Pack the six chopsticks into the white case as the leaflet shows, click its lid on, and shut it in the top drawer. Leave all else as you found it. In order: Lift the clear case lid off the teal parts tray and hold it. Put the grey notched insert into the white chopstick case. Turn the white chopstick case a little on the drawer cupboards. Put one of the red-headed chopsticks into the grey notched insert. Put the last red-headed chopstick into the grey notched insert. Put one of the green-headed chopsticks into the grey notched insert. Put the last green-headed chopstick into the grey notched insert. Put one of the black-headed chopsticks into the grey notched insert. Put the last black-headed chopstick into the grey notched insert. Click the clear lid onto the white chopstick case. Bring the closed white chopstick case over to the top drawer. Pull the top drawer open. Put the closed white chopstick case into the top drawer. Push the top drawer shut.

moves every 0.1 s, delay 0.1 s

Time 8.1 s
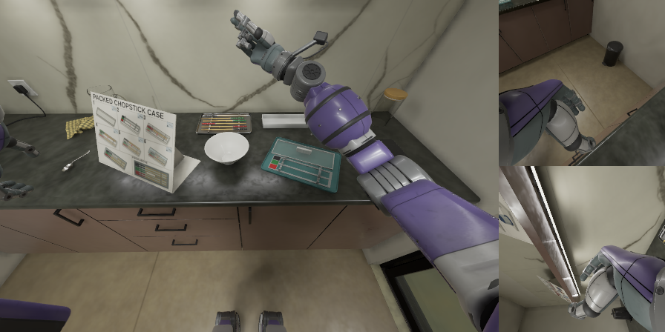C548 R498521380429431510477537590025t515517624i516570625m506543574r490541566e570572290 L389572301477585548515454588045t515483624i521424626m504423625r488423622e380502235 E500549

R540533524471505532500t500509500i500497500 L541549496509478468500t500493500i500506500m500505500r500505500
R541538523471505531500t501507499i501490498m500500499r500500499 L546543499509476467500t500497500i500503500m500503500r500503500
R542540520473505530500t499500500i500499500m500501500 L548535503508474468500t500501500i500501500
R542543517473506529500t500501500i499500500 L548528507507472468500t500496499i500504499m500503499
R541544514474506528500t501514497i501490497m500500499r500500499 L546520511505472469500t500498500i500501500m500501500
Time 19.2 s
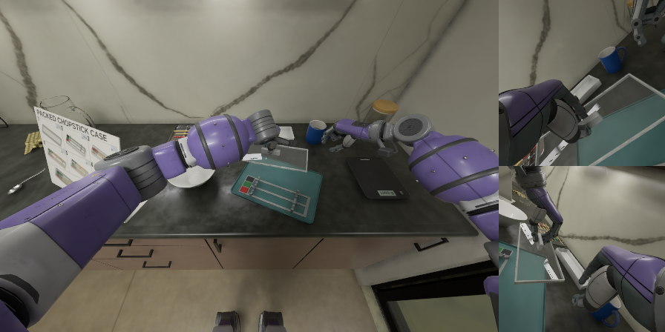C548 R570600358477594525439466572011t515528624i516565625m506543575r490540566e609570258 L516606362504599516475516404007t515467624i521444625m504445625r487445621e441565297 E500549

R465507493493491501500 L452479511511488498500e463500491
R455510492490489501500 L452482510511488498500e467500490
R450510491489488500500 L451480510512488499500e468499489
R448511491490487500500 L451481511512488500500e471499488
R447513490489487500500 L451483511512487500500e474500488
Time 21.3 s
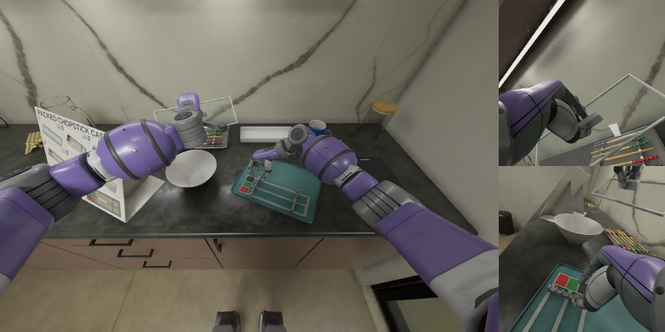C548 R509631345481594471409494542011t515528624i516565625m506543575r490540566e570580284 L454582378481577562522564427007t515467624i521445625m504445625r487445621e409564284 E500549

R500514499
R500508500
hold
hold
hold
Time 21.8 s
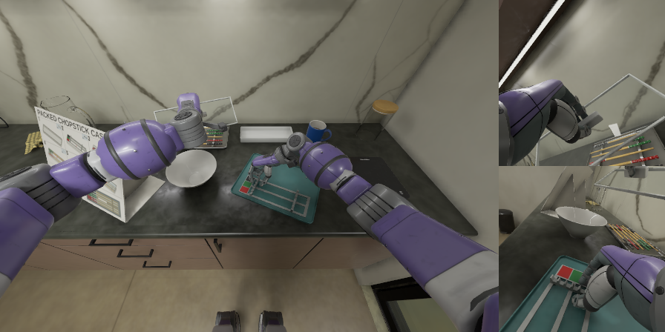C548 R509636345481594471409494541011t515528624i516565625m506543575r490540566e568581284 L454582378481577562522564427007t515467624i521445625m504445625r487445621e409564284 E500549

hold
hold
R500501500 Lt501484495r501503499
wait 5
R500501500
hold
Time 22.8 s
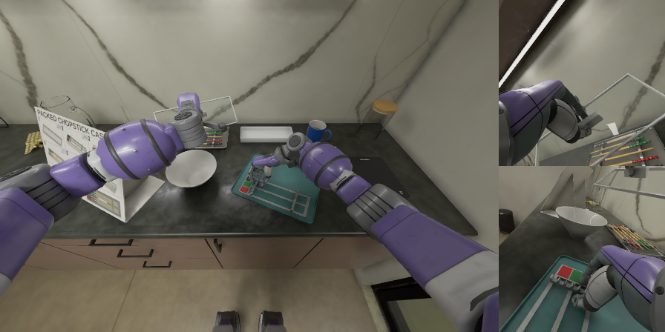C548 R509637345481594471409494541011t515528624i516565625m506543575r490540566e568581284 L454582378481577562522564427007t516467624i521445625m504445625r488446621e409564284 E500549

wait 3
R500501499
hold
R500501500
hold
hold
Rt500503500i499498500
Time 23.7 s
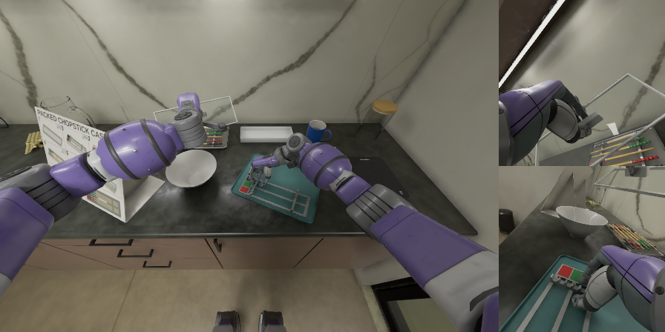C548 R509637344481594471409494541011t515528624i516565625m506543575r490540566e568581284 L454582378481577562522564427007t516467624i521445625m504445625r488446621e409564284 E500549

Rt500505500i500496500
Rt500505500
Rt500505500i500495500
Rt500504500i500495500
Rt500504500
Rt500504500i501495500
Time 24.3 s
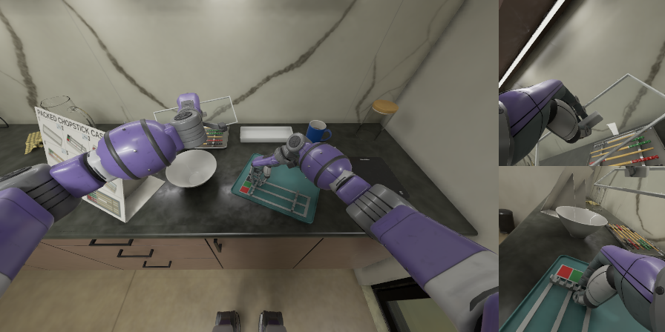C548 R509637344481594471409494541001t515535624i516559626m506543574r490540566e568581284 L454582378481577562522564427007t516467624i521445625m504445625r488446621e409564284 E500549

Rt500505500i501495500
Rt499500500i501495500
R500500500t500506498i501494498m500500499r500500499
Rt501513495i502487495m500500497r500500497
Rt502520492i503483492
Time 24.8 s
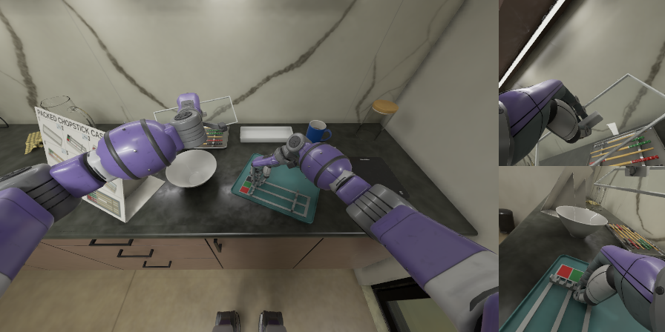C548 R509637344481594471409494541000t515536625i516556626m506543574r490540566e568581284 L454582378481577562522564427007t516467624i521445625m504445625r488446621e409564284 E500549

Rm500500497r500500497
Rt502519493i503482492m500500497r500500497
Rm500500497
Rm500500497r500500497 Lt499484495i499510496m501505498
hold
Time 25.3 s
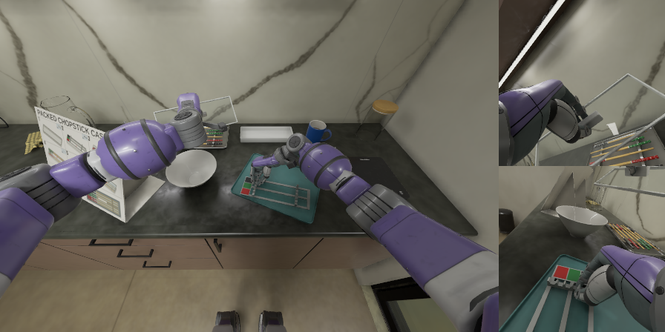C548 R509637344481594471409494541000t515539624i520555626m506544569r490541561e568581284 L454582378481577562522564427007t516467624i521445625m504445625r488446621e409564284 E500549

R500499500499500499500m500500497r500501497 L500499499
R499495500498500495500 L497494498499504499500
R498490501496500490500t505517494i500481492m500500497r500501497 L493487496498510499500
R497486501494500486500 L490480493497515500500
R497484501492500484500i498481491m500501498r500501498 L488475491497519500500
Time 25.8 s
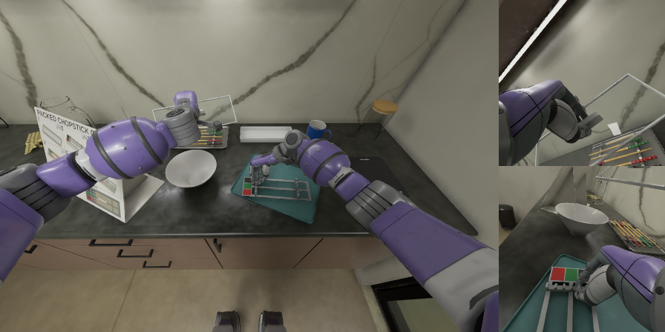C548 R508634345491594467409505541000t515539624i524554626m506544565r490542557e566577288 L452578377488578561515563423007t516467624i521445625m505445625r488446621e401559280 E500549

R498479501494500487500t505518493i494482491m500501498 L486471490496522499500
R499474500497500492500 L486469490496523500500
R503469498498502496500t512518493i499483492m500501499r500501500 L486468489496524500500
R507465496500504499500i503486494 L486468489497524500500
R512466493501507500500 L487472491499521500500
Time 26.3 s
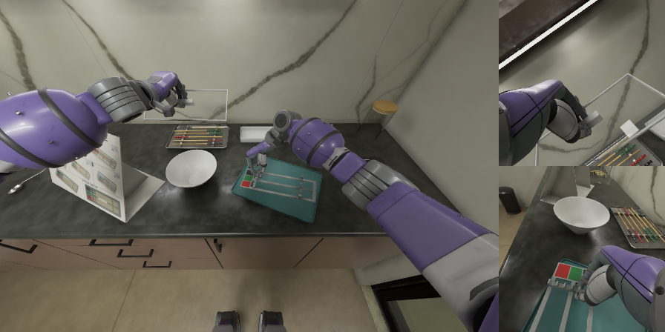C548 R509621344505591460413524542000t516537625i516554625m506545563r490543556e567571292 L446563371512582555481557420007t516467624i521445625m505445625r488446621e386543267 E500549

R516467490501510501500 L488475493499518500500
R517469489501510501500t501521492i502484494 L490478494499516500500
R518470488502511501500 L490478494500515500500
R518470488502512500500e532493488 L489478493501515499500
R520470487502513500500 L490478493501517499500
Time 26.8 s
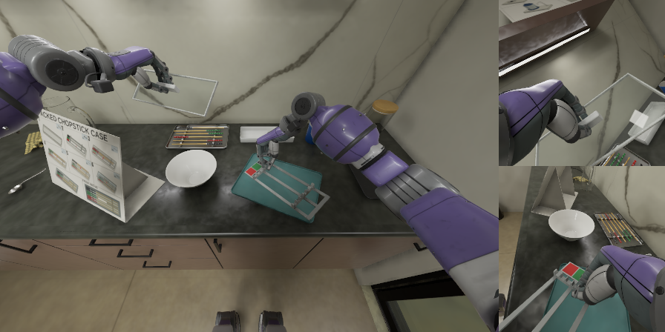C548 R518603338497593463422521559000t519538624i516556626m506545563r490543556e585569285 L441550367529583548457556429007t516467624i521445625m505445625r488446621e382534262 E500549

R523465485502515500500t501518492i503482492 L489475492501520499500
R528460483503517500500 L488471491502523498500
R530458481503519500500 L488469490502524497500
R530458479503520500500 L488470490502524497500
R531458479503520500500 L488472491503522497500
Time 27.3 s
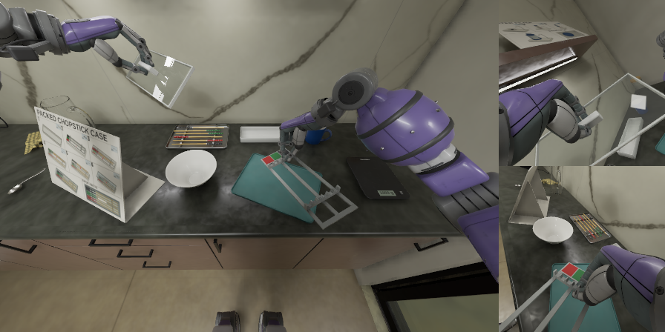C548 R531583329487595472445516582000t518537624i516555625m506545563r490543556e603561275 L435535362549580535436560453007t516467624i521445625m505445625r488446621e386534269 E500549

R531459479503520499500 L490477493502518497500
R528462481503519499500 L493484495501513498500
R526465483503517499500t500520493 L496489497500509499500
R519475487501512499500 L498495498500505499500
R512483491501508499500
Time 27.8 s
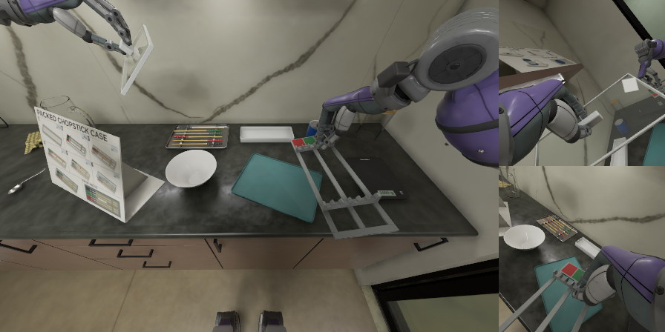C548 R546562320481597485476510597000t518537624i516555625m506545563r490543556e615550264 L431525359560576523429565473007t516467624i521445625m505445625r488446621e392531278 E500549

R506492496500504499500
hold
hold
hold
B500502501
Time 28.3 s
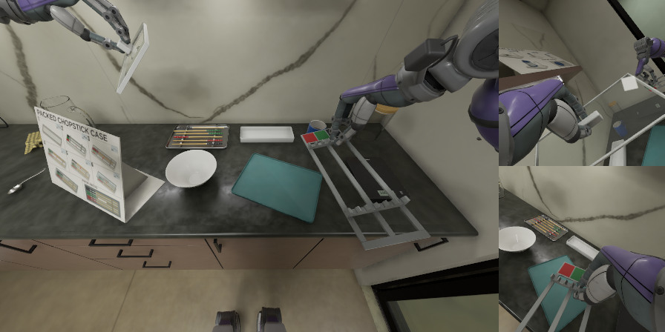C548 R548559318481597486481510598000t516537625i516555625m506545563r490543556e615549264 L431525358561576523429565473007t516467624i521445625m505445625r488446621e392531278 E500549

B502505506
L499500500 B506511513
B509517519
B511522525
B513526530
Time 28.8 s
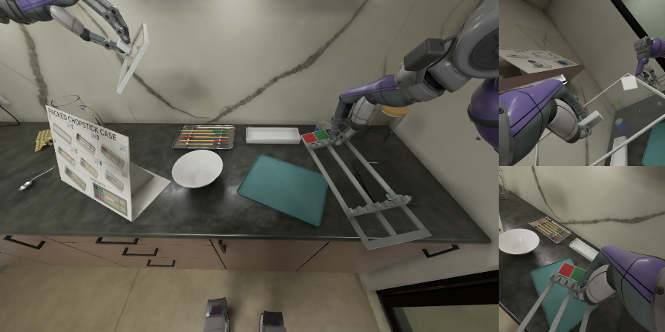C548 R548559318481597486481510598000t516537625i516555625m506545563r490543556e613549266 L431525358560576523429565473007t516467624i521445625m505445625r488446621e390531277 E500549

B515529534
B516532537
B517536541
B518537542
B518537542
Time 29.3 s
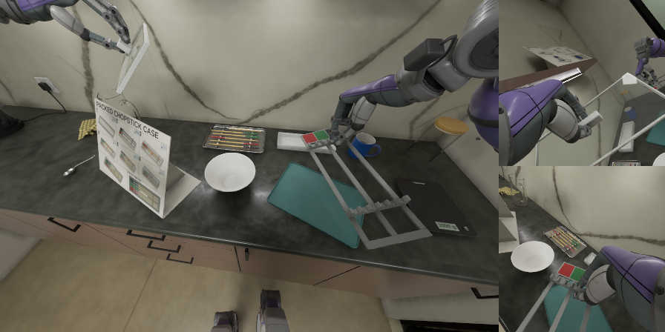C548 R548559318481597486481510598000t516537625i516555625m506545563r490543556e612549267 L431525358560576523429565473007t516467624i521445625m505445625r488446621e389531277 E500549

B517535541
B517534540
B516532537
B514529533
B512525528
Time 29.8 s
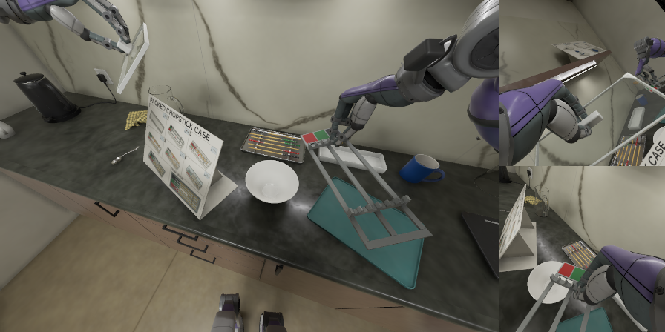C548 R548559318481597486481511598000t516537625i516555625m506545563r490543556e614549266 L431525358561576523429565473007t516467624i521445625m505445625r488446621e390531277 E500549

B510520523
B508514517
B505508511
B502504504
hold
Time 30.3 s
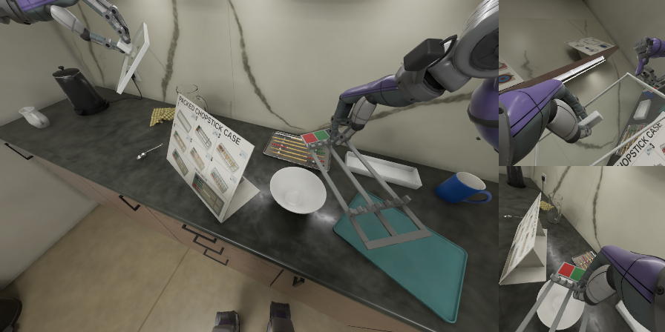C548 R548559318481597486481511598000t516537625i516555625m506545563r490543556e616549263 L431525358561576523429565473007t516467624i521445625m505445625r488446621e392531277 E500549

Lt501484495m500505497r500501499
hold
hold
hold
hold
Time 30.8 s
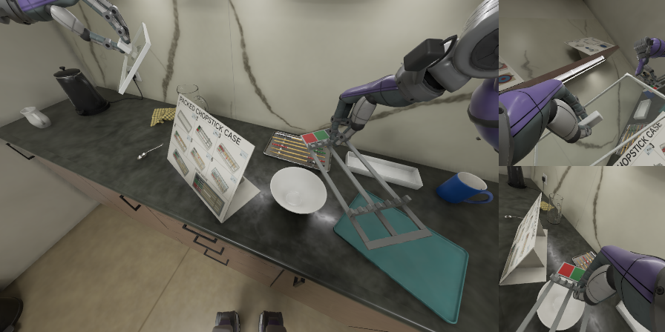C548 R548559318481597486481510598000t516537625i516555625m506545563r490543556e615549264 L431525358561576523429565473007t516467624i521445625m504445624r488446620e392531278 E500549

hold
R500501500 L500501500
R500506501499500500500e500505502 L500507502499500500500e501510504
R500513501e501512505 L500515503e501524508
R500520501498500500500e502520507 L501523503498500500500e499536510
R500523501e503523507 L500524502e498540509
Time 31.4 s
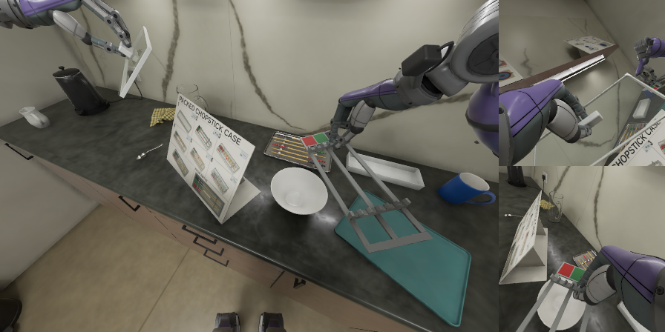C548 R548562315481597484481512597000t516537625i516555625m506545563r490543556e616552262 L431528357560577522429564472007t516467624i521445625m504445624r488446620e392538277 E500549

R500526500e504525505 L500526500e498542508
R500524499e504524504 L500524499e498539507
R500519499e503521506 L500518499e498532506
R500518500e502522507 L500517499e499530507
R500518500e502522506 L500518499e500530507
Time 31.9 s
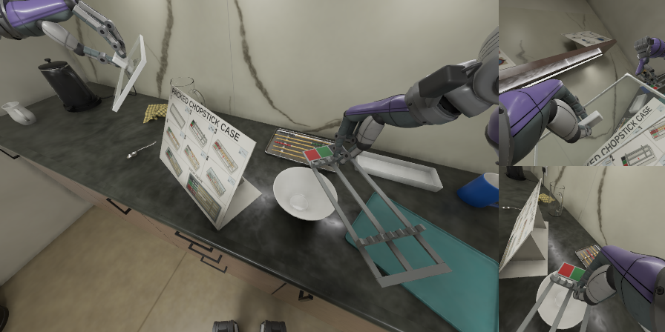C548 R548562306481597484481512597000t516537625i516555625m506545563r490543556e617552256 L431528348560577522428564472007t516467624i521445625m504445624r488446620e391545272 E500549

R500519499e502521505 L500518499t500484495m500504498r500500501e501530506
R500517500e502520505 L500516498e501527506
R500517500e501520504 L500516499e501527506
R500517499500500500500e502520503 L500517499r500502499e501526506
R500517499e501520503 L500517499e502526506
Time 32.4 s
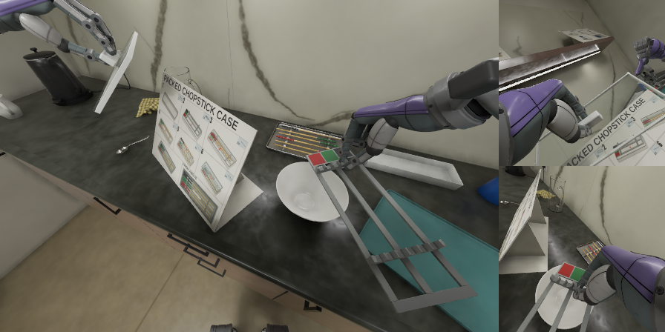C548 R548559300481597484481512597000t516537625i516555625m506545563r490543556e618550252 L431525342560577522429564472007t516467624i521445625m504445624r488445622e392548270 E500549

R500517500501500500500e501519502 L500516499501500500500e502525506
R500517500e501518502 L500516499e502524506
R500518500e502518502 L500518499e503526506
R500516500t502521492i503484494e501518503 L500515499e505525508
R500512500e500516504 L500511499501500499500e505521509
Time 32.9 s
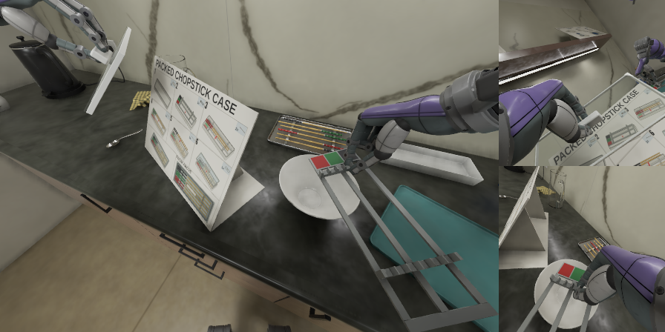C548 R548557297481597485481511598000t516537625i516555625m506545563r490543556e619549250 L431523338560577522428564472007t516467624i521445625m504445624r487446621e393550270 E500549

R500506500501500500500e501509503 Le505514508
Rt502519492i501482492
hold
Rt507518492
R500501500
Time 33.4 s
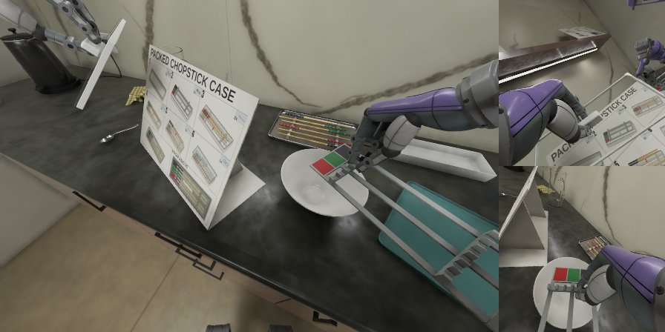C548 R548555296481597486481510598000t513538624i516555625m506545563r490543556e619546250 L431520336561576523429565473007t516467624i521445625m504445624r487446621e395549270 E500549

Ri503484493
E490500
E470500
E449500
E443500
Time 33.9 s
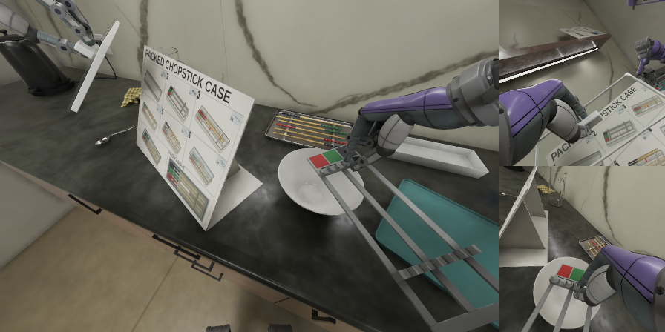C548 R543555299482597485475510596000t516538624i516555625m506545563r490543556e617546258 L424520332559576527431565468007t516467624i521445625m504445624r487446621e392550263 E496549

E456500
hold
hold
hold
hold
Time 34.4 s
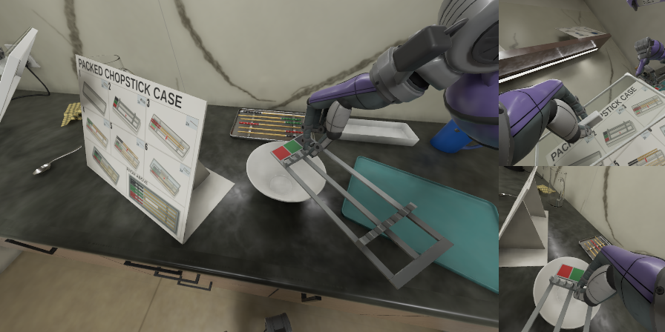C548 R530555306485597482458510590000t516538624i516555625m506545563r490543556e610546279 L406520316553576537438565456007t516467624i521445625m504445624r487446621e387550243 E486549

hold
hold
R497497509
R494494520500502500500
R494491533499505500500
R497490541499507499500
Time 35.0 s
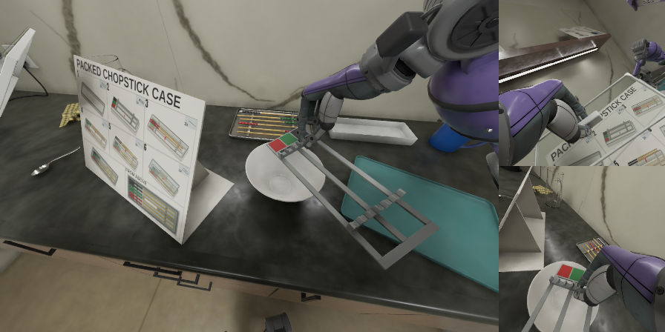C548 R528553314484597482460511591000t516538624i516555625m506545563r490543556e605547285 L406520316553576537438565456007t516467624i521445625m504445624r487446621e387550243 E486549

R508491545500511499500 Lt499484495r501502499
R519493544500514499500
R529496540499516499500
R535499538499518499500
R540501534499520499500
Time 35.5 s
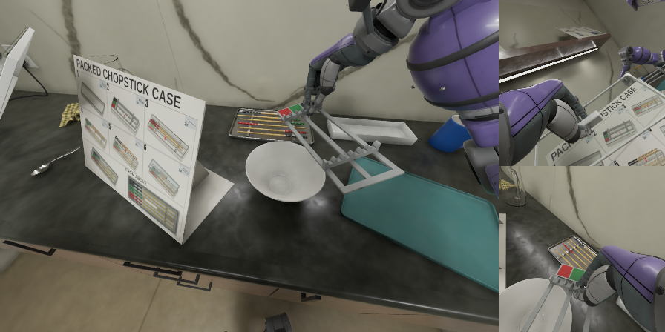C548 R539550337481597484486513598000t516538624i516555625m506545563r490543556e602545288 L406520316553576537438565456007t516467624i521445625m504445624r488446621e387550243 E486549

R542502531499521499500
R545503528499522499500
R546504525499522499500
R546505523499523500500
R547506522499524500500
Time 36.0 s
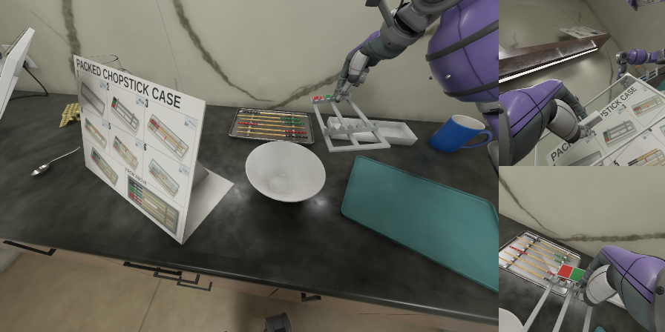C548 R562551352476597490525517595000t516538624i516555625m506545563r490543556e606543284 L406520316553576537438565456007t516467624i521445625m504445624r488446621e387550243 E486549

R547506520499524500500
R548507518498525499500
R546508516498525500500
R543507514499525500500
R543507513499525500500e501494500
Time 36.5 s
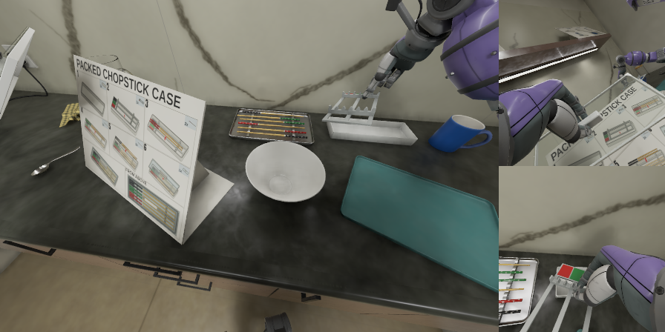C548 R588555361473596498565520573000t516538624i516555625m506545563r490543556e608542283 L406520316553576537438565456007t516467624i521445625m504445624r488446621e387550243 E486549

R541508511498524500500e499495502
R541509509498525501500
R538509508499525501500
R538509507499525501500
R535510505499524501500
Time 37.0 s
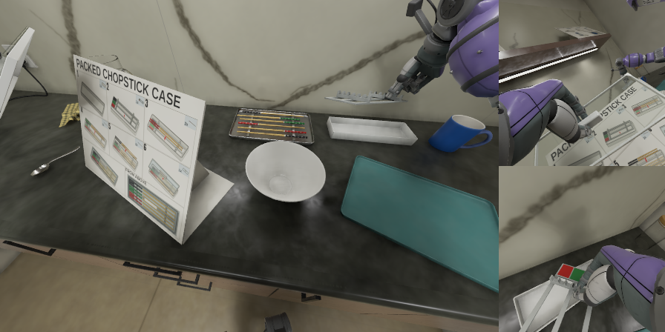C548 R609560366472596508590524535000t516538624i516555625m506545563r490543556e606540285 L406520316553576537438565456007t516467624i521445625m504445624r488446621e387550243 E486549

R534510503499525501500
R533511501499525501500
R530513497500524501500
R526516493500523501500
R518521490500517501500t502519493i503483493
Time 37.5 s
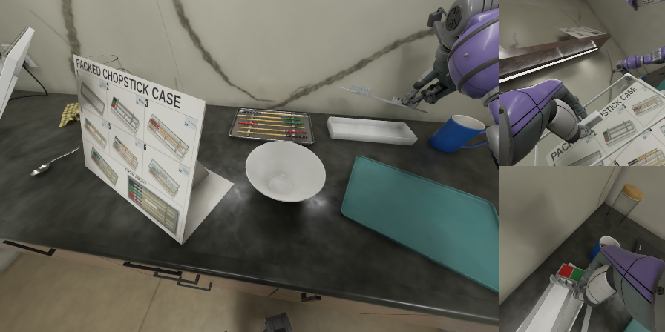C548 R627567366475595519596527492000t516538624i516555625m506545563r490543556e603540288 L406520316553576537438565456007t516467624i521445625m504445624r488446621e387550243 E486549

R509526489500510500500
R503524492500505500500
R501518497
R500509500
hold
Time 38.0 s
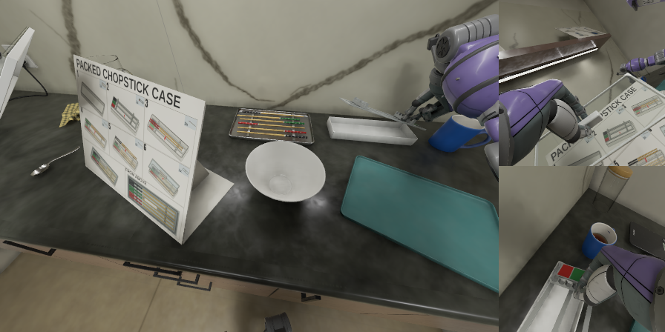C548 R629577363477595521595527482000t516538624i516555625m506545563r490543556e605545285 L406520316553576537438565456007t516467624i521445625m504445624r488446621e387550243 E486549

hold
hold
R500503501500498500500
R501506502501497500500 Lt500484495i499511496r500501500
R501509502
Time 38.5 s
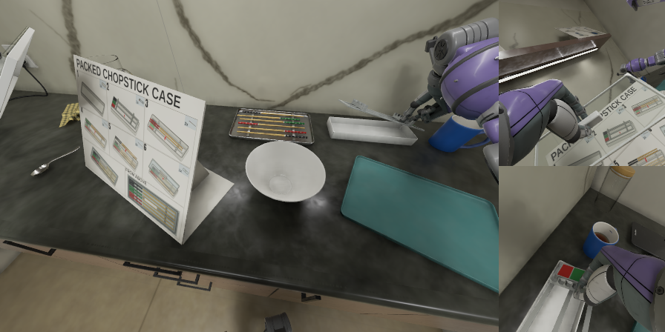C548 R629578364476595521595527484000t516538624i516555625m506545563r490543556e606545284 L406520316553576537438565456007t516467624i521445625m504445624r488446621e387550243 E486549

R501511501501499500500
R501512501
R502510501
R503508503
R504505504501500500500
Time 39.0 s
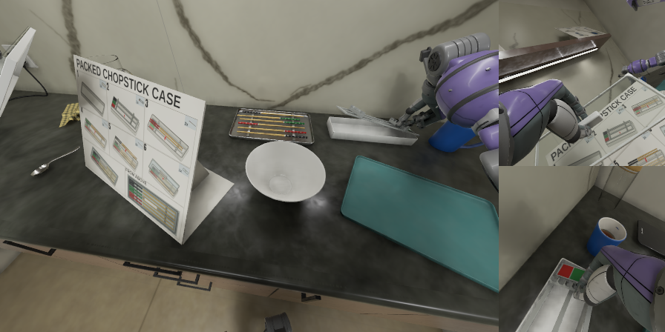C548 R630584364476595522595527486000t516538624i516555625m506545563r490543556e605547284 L406520316553576537438565456007t516467624i521445625m504445624r488446621e387550243 E486549

R503504502503501499500
R501505499504501498500e508501490
R500506498506502498500
R499507497507502498500
R499508497507501497500
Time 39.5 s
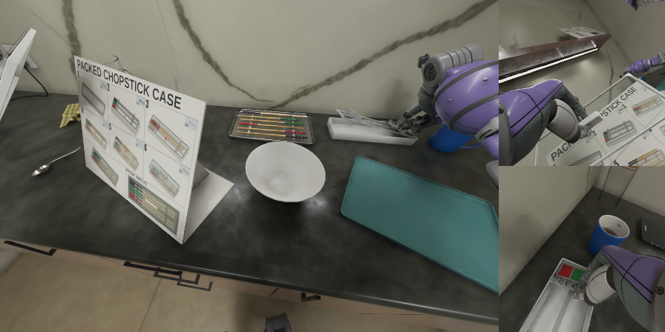C548 R631587365480593530596525485000t516538624i516555625m506545563r490543556e609549279 L406521316553576537438565456007t516467624i521445625m504445624r488446621e387550243 E486549

R498507497507501496500
R497506498504501495500
R497505499501500492500
R496505500499500490500
R496505500498500489500
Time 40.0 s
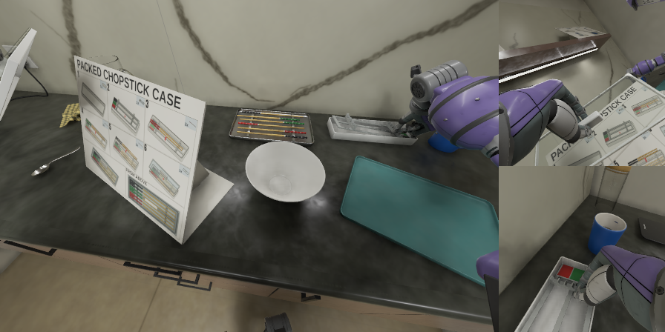C548 R630591364492593536598513486000t515538624i516555625m506545563r490543556e611551275 L406521316553576537438565456007t516467624i521445625m504445624r488446621e387550243 E486549

R496505500498500488500 Lm500503499r500502499
R497504501498500488500
R497503500498500489500
R497503500499500490500
R498502500499500493500
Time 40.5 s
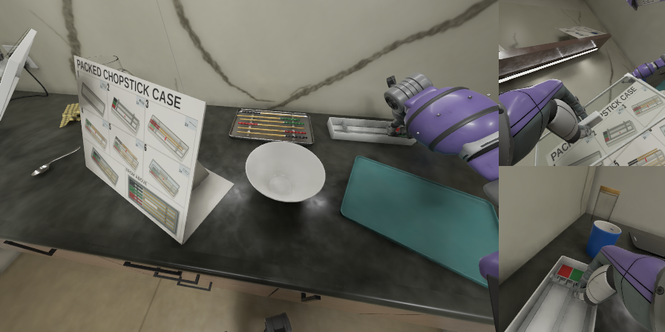C548 R629593364512594533599492486000t516538624i516556625m506545563r490543556e609554277 L406521316553576537438565456007t516467624i521445625m504445625r488446621e387550243 E486549

R499502500499500496500
R500501500
R500500500500500499500
hold
hold
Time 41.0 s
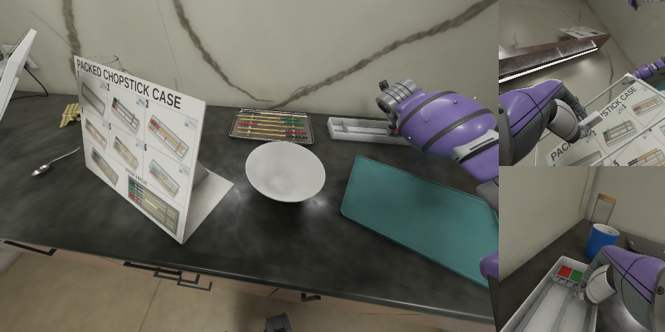C548 R629593364516593532598488486000t516539624i517556626m506545563r490543556e608554278 L406521316553576537438565456007t516467624i521445625m504445625r488446621e387550243 E486549

Rt502514495i503486495
Rt501505499i501495499
Rt500499500i500501500
Rt500498500
Ri499501499
Rt500498500i499502500
Rt500496500i499504500m500500502r500499501
Rt499496500m500501504r500499505
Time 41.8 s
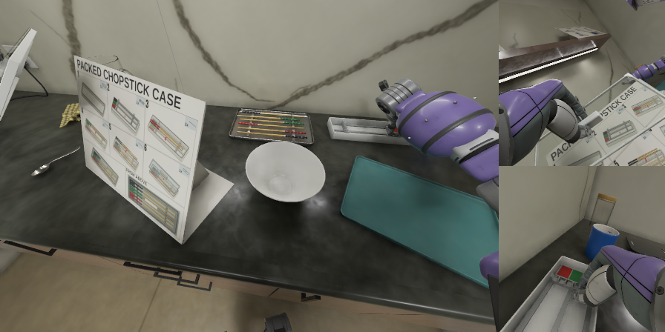C548 R629593364516593532598488486002t516535624i516559626m506545563r490543556e608554278 L406521316553576537438565456007t516467624i521445625m504445625r488446621e387550243 E486549

Rm500499505r500497507
Rt499498500m500498508r500498507
R500499500t499497500i500501500m500497505r500499505
R500493500t500495500i500503499m500499505r500500503
R500485500t500497500r500500502
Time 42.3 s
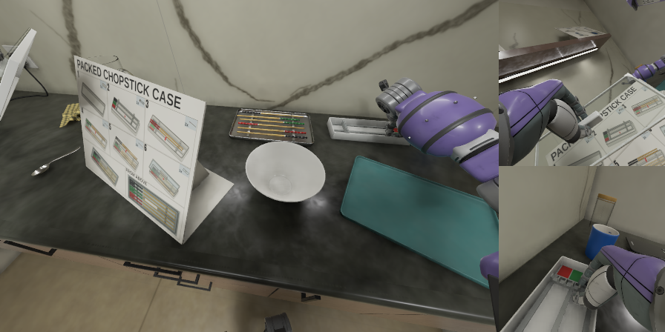C548 R629592364516593532598488486007t515531624i515562626m506543572r490541565e608554278 L406521316553576537438565456007t516467624i521445625m504445625r488446621e387550243 E486549

R500476500i500502500m500500502
R500471500m500500501
R500474500m500500501
R501480500
R501489500
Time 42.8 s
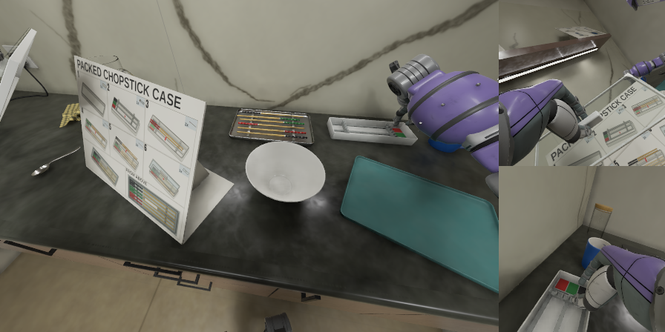C548 R629579364516593532598488486010t515529624i516565626m506543574r490540566e609550279 L406521316553576537438565456007t516467624i521445625m504445625r488446621e387550243 E486549

hold
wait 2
Rt500498501i499503500m500500501
Rt500484502i499521500m499504511r500500506
Rt500460498i500539496m497527535r498509529
Rt500444487i502553486m496565539r497547548
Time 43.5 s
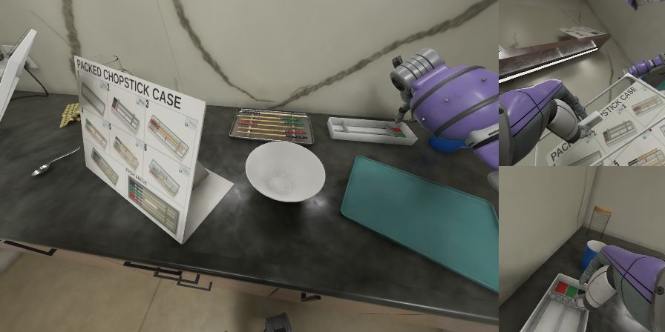C548 R629578364516593532598488486024t515521626i515575626m506545580r490540569e609550279 L406521316553576537438565456007t516467624i521445625m504445625r488446621e387550243 E486549

Rt499453483i505546481m497579522r494576538
Rt498470483i506528485m500560502r495579512
Rt500488490i504513491r502546494
Rt501495495i502504497m501511495r503518493
Rr503509494
